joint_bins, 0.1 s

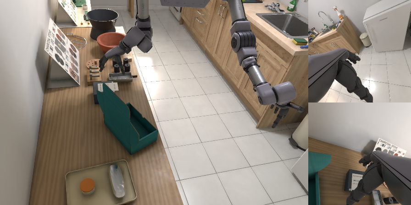R joints -16 -5 127 -45 -106 90, 274 -364 1039, 13 -3 -99, -23 -97 0, 96, tips 15 -12 123, 26 105 124, 5 106 125, -16 106 122, -40 102 103. L joints 49 6 30 -24 -97 132, 577 424 989, 12 0 -99, 69 -72 8, 96, tips 15 12 123, 26 -105 124, 5 -106 125, -16 -106 122, -40 -102 103. Torso joints 709. Base. Camera 1300 -277 1748, -74 11 -67, 7 99 8

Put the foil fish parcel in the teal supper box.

128 127 128 128 128 128 255 128 128 128 128 128 128 128 128 128 128 128 128 128 128 128 129 128 127 128 128 128 255 128 128 128 128 128 128 128 128 128 128 128 128 128 128 128 128 134 135 119
